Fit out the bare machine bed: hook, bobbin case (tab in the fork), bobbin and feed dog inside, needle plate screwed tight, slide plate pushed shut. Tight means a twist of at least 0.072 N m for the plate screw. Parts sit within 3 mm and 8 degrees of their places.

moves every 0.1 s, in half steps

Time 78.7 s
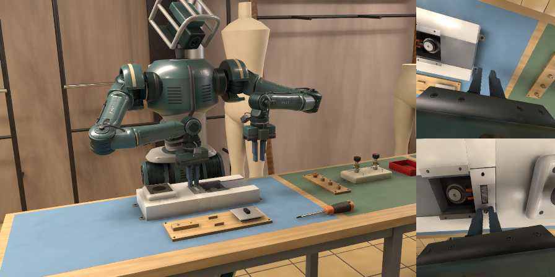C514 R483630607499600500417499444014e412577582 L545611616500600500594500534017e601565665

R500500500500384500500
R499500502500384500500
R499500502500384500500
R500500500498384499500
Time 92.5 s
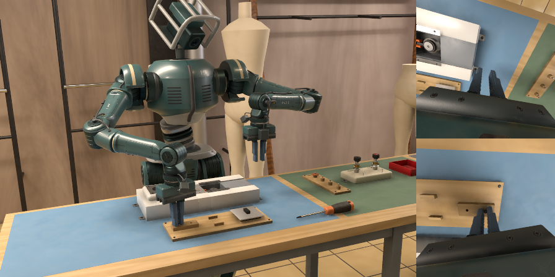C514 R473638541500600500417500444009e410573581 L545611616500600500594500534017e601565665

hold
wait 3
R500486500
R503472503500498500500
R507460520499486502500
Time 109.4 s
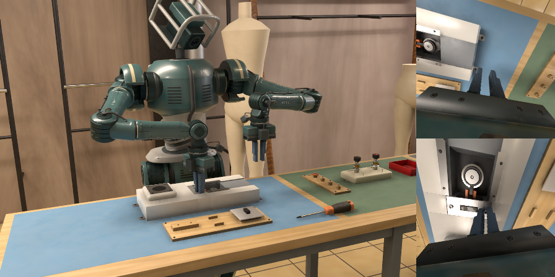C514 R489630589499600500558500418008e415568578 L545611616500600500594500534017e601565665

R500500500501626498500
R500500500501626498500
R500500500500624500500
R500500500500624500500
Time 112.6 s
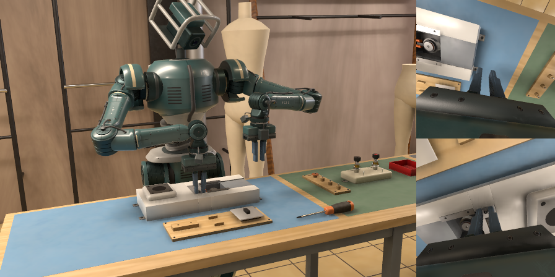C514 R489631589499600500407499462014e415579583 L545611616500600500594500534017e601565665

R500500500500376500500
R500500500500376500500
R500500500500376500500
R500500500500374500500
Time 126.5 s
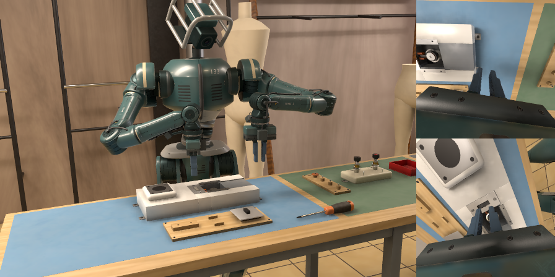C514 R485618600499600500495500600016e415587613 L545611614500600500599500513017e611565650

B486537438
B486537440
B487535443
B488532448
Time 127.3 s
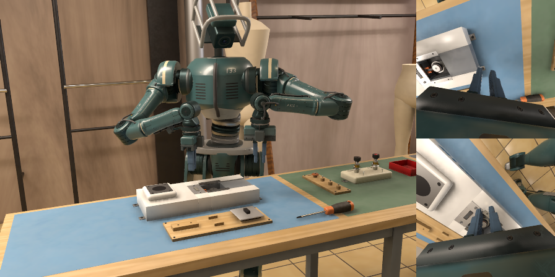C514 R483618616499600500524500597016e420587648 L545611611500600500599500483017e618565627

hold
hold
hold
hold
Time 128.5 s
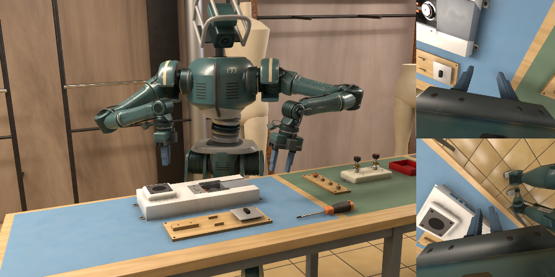C514 R455616630500600500525500597016e397579668 L563617597477597494587524543053e634560643

R386494558 L571522441511430532500
R386492558 L573522442515430533500
R387492556 L573520442517432534500
R386492558 L573522442522434534500
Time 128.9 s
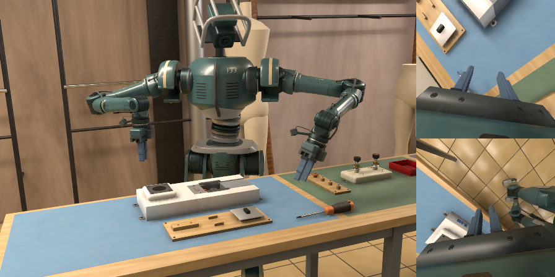C514 R431614643500600500525500597016e382564695 L578622585458590488548533581053e640555653

R386494558 L571522441525436535500
R386492558 L573520442527438536500
R386492558 L573520442529440537500
R392492555e526392589 L570520445532444535500
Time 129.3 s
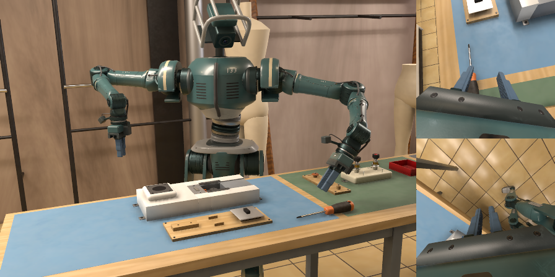C514 R408613655500600500525500597016e380538719 L593626573442579483499520598053e639557653

R400494550500500500500 L564518449532450535500
R422494537 L549514461524462526500
R448496525 L535510475517474517500
R474500514 L518506485509486510500
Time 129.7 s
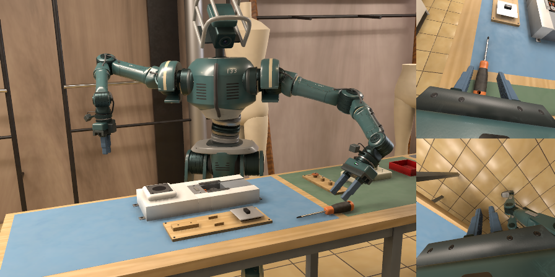C514 R393612662500600500525500597016e386525730 L603628566433571480473502596053e636564648

R487500506 L509502493505494504500
hold
L503500499500500500500
L500500500
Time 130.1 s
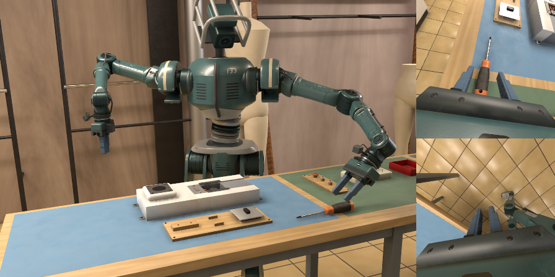C514 R393612663500600500525500597016e386524730 L603629565432570480471500596053e635565647

hold
L498504499500500500494
R499500502 L497522501
L496542500e489512489
L496544500500498500500
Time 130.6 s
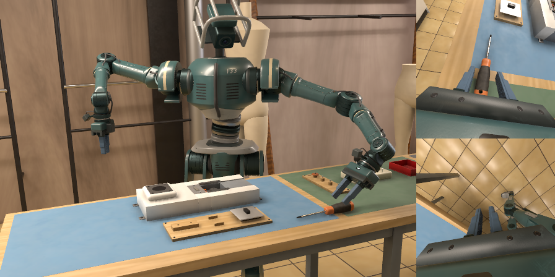C514 R392612663500600500525500597016e386524731 L603632565432570480471500596047e634567646

L498534499
L500530500
L500526500
L500516500
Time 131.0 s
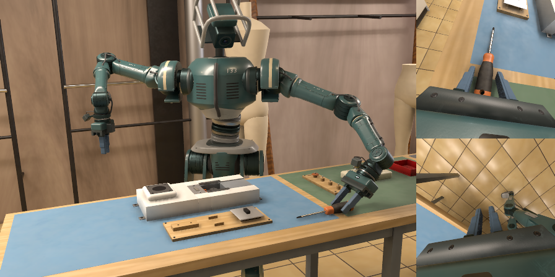C514 R392612663500600500525500597016e386524730 L603640565432570479471500596047e632570645

hold
L500500500
hold
L500500500500500500460
L500500500500500500460
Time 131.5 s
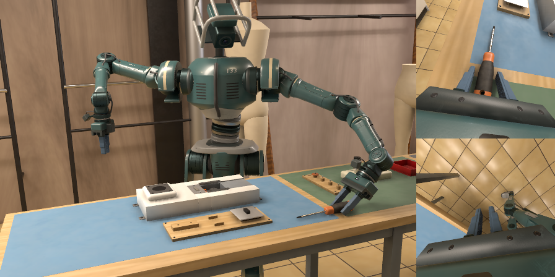C514 R392612663500600500525500597016e386524730 L602640565432570479471500596044e632570644

L500500500500500500460
L500500500500500500466
hold
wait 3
L497476501498502499500
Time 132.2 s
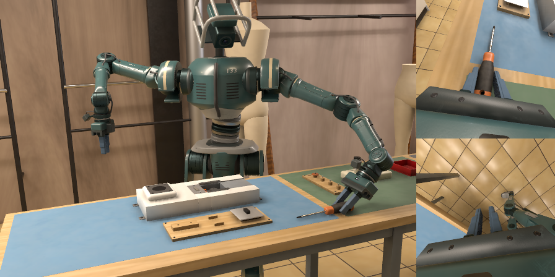C514 R392612663500600500525500597016e386524730 L602640565432570479471500596033e632570644

L489452502495504496500
R500500500 L459438506483508487500
L426436515472514479500
L401436520462522471500
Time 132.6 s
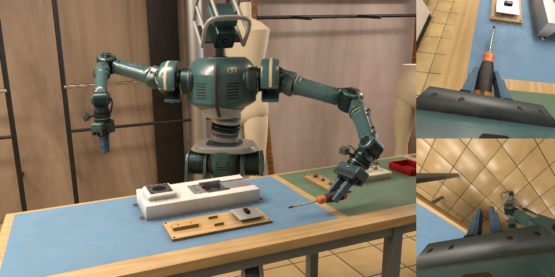C514 R393612663500600500525500597016e386524730 L597631566436573476475510596033e637562650

L390438521460526466500
L383440522460528464500
L384440525463530463500
L386440526464530459500
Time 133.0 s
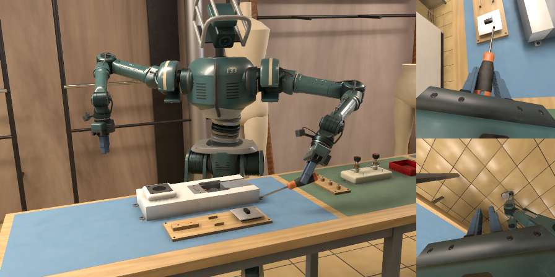C514 R392612663500600500525500597016e386524730 L571617571452580463503543590033e639556651

L387440522467530458500
L388440520469530456500
L390440519470530455500e436524410
L390440519471530453500e415516396
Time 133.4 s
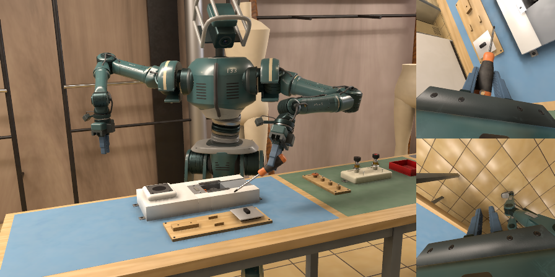C514 R393612663500600500525500597016e386524730 L548604576470583453538555574033e630561637

L390442521475530452500
L387448522478530449500
L385456523482532446500
L382464524483532442500e329468410
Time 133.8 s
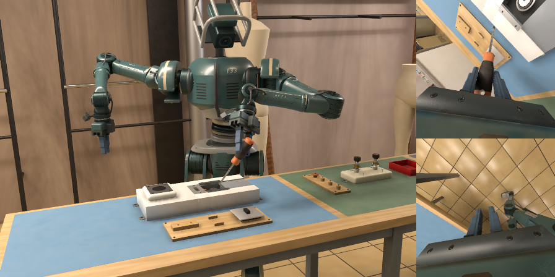C514 R393612663500600500525500597016e386524730 L524593580489582444571546553033e603562615

L379468525486532441500e325444430
L381476526489530443500e323408455
Re501496498 L388484526494528447500e332386480
L416498520496522458500e371408501
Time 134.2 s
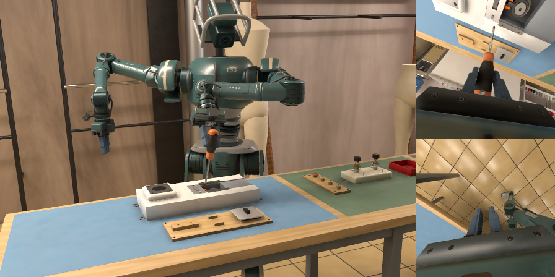C514 R392612663500600500525500597016e386524730 L499588585511577437593514533033e567544604

Re500506504 L444510513500514472500e413444510
L472512507500508487500e454476508
L489510502500504496500
hold
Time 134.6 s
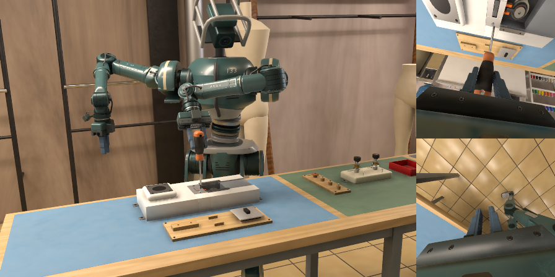C514 R392612663500600500525500597016e386525731 L491589587517575436596501526033e554537606

hold
L499500502
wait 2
L500500500501500498500
hold
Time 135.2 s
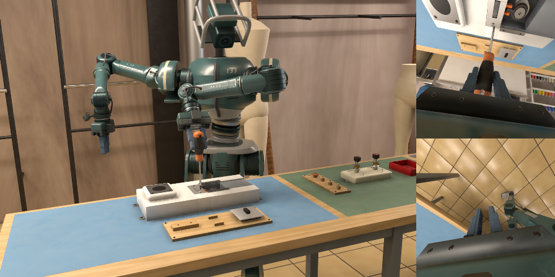C514 R393612663500600500525500597016e386525731 L491590587517575436596501526033e554537606

hold
L497500497499500502500
L495504496
L497510497
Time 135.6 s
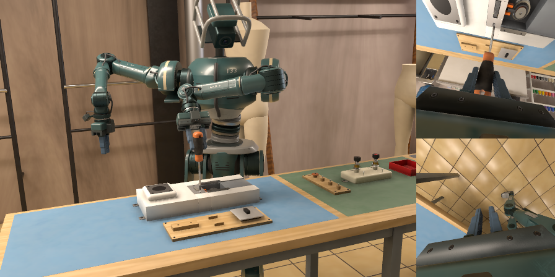C514 R393612663500600500525500597016e386525731 L491590586517575436596501526033e554538606

L498514499
hold
hold
hold
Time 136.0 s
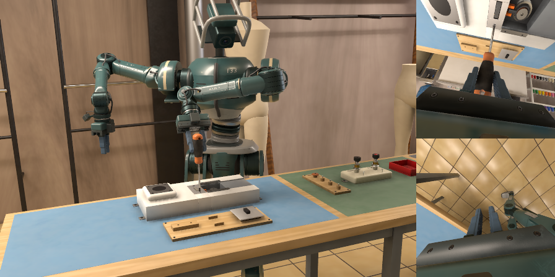C514 R393612663500600500525500597016e386525731 L490591586517574435596501526033e553539606

L500504500502514501500
L499506502502530501500
L499506502502536501500
L499506502502538501500e542488496
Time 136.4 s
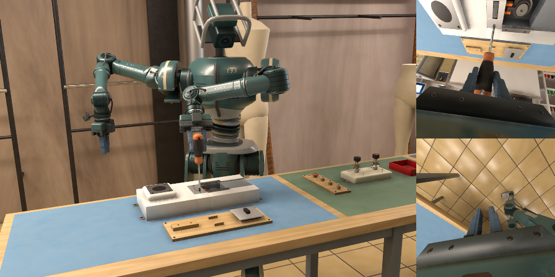C514 R393612663500600500525500597016e386525731 L490592586506574433599501510033e559538605

L499506502502538501500
L499504502502538501500
L499504502503538499500
L497504501503538499500
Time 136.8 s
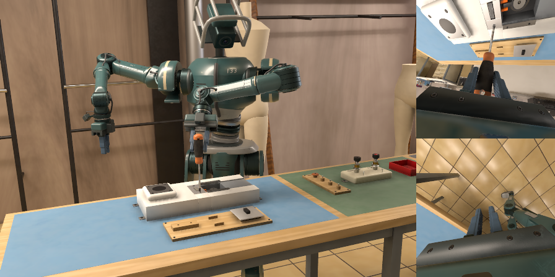C514 R393612663500600500525500597016e386525731 L490592586488574434599501483033e568536605

L497504501503538499500
L499504502502538501500
L499504502502538501500e547498505
L499504502502538501500
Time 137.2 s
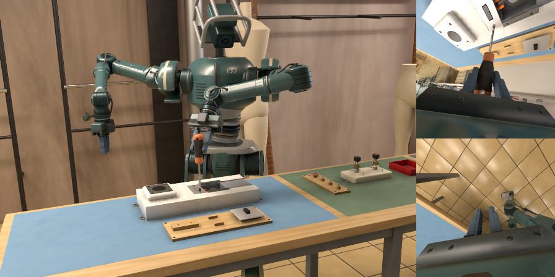C514 R393612663500600500525500597016e386524731 L490592586471574439591501458033e578536605

L497504503503540499500
L499504504503540499500
L499504504502540501500
L499504504502540501500e539496510
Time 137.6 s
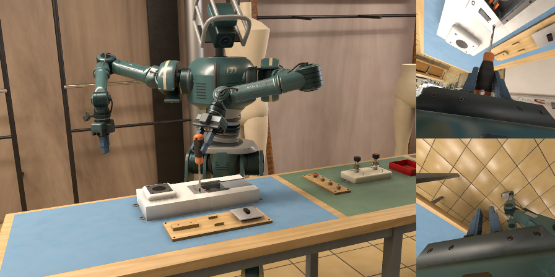C514 R393612663500600500525500597016e386524730 L490592586456574449576501435033e587536607

L499504504503540499500
L499504504503536499500
L499504504502524501500
hold
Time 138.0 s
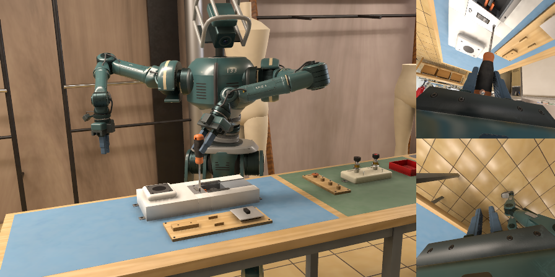C514 R393612663500600500525500597016e386524730 L489592586446574460560501420033e592535609

hold
hold
L499504502503496499500
L499500502502490501500
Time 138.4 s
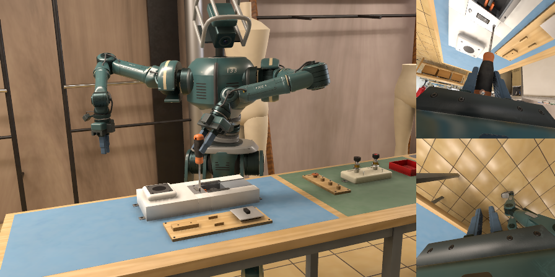C514 R393612663500600500525500597016e386524731 L489592586447575459561500421033e592535608

L499492502502490501500
L499480504
L493472519502504501500e497476503
L489474534500508500500
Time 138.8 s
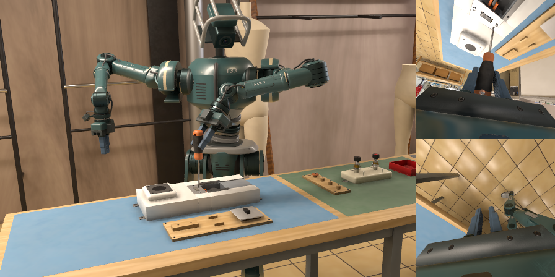C514 R392612663500600500525500597016e386525731 L489588589447575460562501421033e591533609

L479484556500514500500
L473492571500518500500
L478502564500518500500
L485510546500512500500
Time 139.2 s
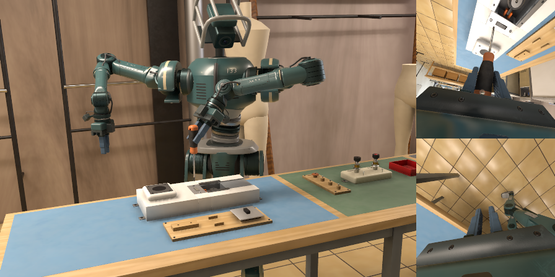C514 R392612663500600500525500597016e386525731 L484587602443575466553501415033e588532608

L491512524500506500500
L496508511500504500500
hold
hold
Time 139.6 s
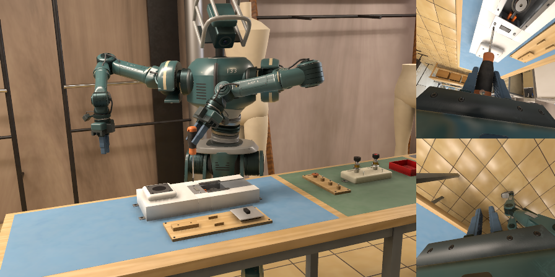C514 R393612663500600500525500597016e386525731 L483589604442575467551501414033e587533607

hold
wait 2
L501504498
L499510497501498498500
L499514497
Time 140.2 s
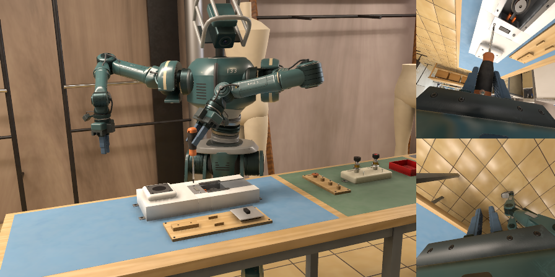C514 R393612663500600500525500597016e386525731 L483590604443575467551501414033e586533607

L500514500500500500500
L500510500e498504499
Le500496500
hold
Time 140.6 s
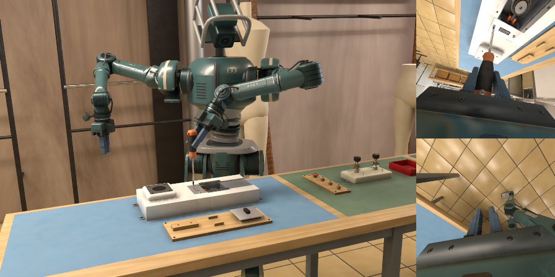C514 R393612663500600500525500597016e386524731 L483592604443575467551501414033e586534607

hold
hold
hold
L501504503500514500500
L501506503500530500500
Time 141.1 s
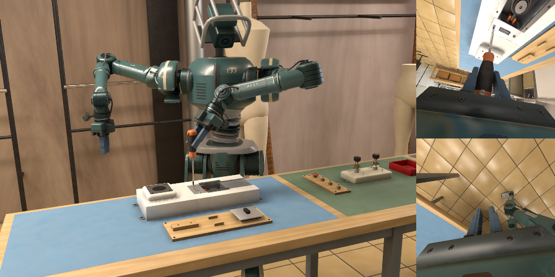C514 R392612663500600500525500597016e386525731 L483592604442575469548500412033e587534607

L501506503502538501500
L499504502503538499500
L499506502501536498500
L499506502500536500500
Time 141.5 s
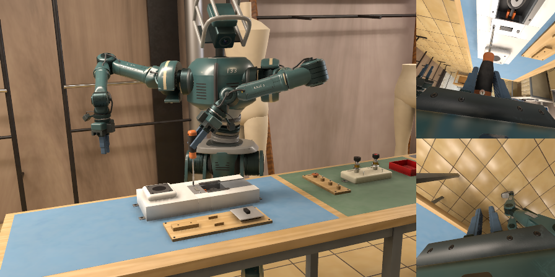C514 R393612663500600500525500597016e386525731 L483592604436575484526501403033e591532609

L501506503500536500500e506496502
L500504500500538500500
L500504500500538500500
L500504500498538499500
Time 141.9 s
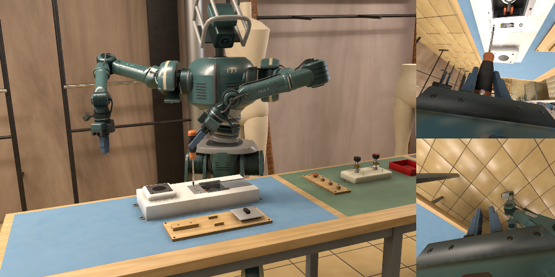C514 R392612663500600500525500597016e386525731 L483592604434575504496501400033e592534609

L500504500498538499500
L500504500498538499500
L500504500497538501500e483526494
L499504502497538501500
